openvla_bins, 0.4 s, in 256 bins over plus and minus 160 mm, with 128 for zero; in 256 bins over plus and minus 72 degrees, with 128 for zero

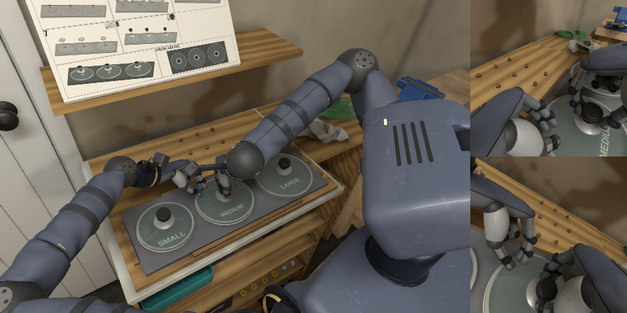R -29 81 776, -6 73 68, -21 -68 71, 26, tips 14 25 124, 24 64 125, 8 68 126, -10 43 56, -22 41 51. L -96 89 800, 61 66 43, -22 67 -71, 9, tips 15 -35 125, 23 -58 125, 7 -59 125, -10 -40 66, -21 -39 59. Base. Camera 671, 5 -73 -68

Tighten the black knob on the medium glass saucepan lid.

128 128 129 130 99 100 95 128 124 128 128 134 128 128 132 128 128 127 129 128 128 128 128 128 128 128 128 128 24 128 128 128 128 128 128 127 129 128 128 128 128 128 128 128 128 128 128
